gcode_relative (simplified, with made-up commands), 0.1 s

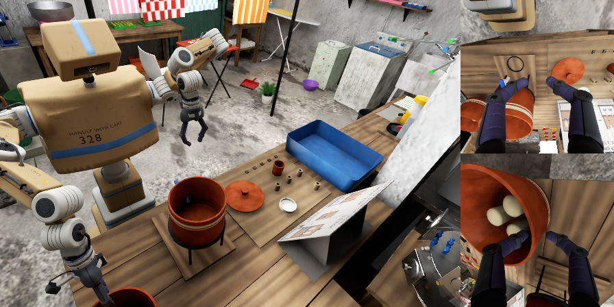R 610 -194 159, 32 7 -94, -95 -4 -32, 30, tips 0 -24 146, 0 23 147. L 311 260 307, 12 0 -99, 1 100 0, 30, tips 0 24 146, 0 -23 147. Base. Camera 970 -132 907, -57 50 -65, 60 79 9

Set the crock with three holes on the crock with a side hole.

T1 G91 G1 X0.6 Y0.2 Z-13.8 A-0.7 B0.0 C-0.3 S30.1
T2 G91 G1 X0.0 Y0.0 Z0.0 A0.0 B0.0 C0.0 S30.0
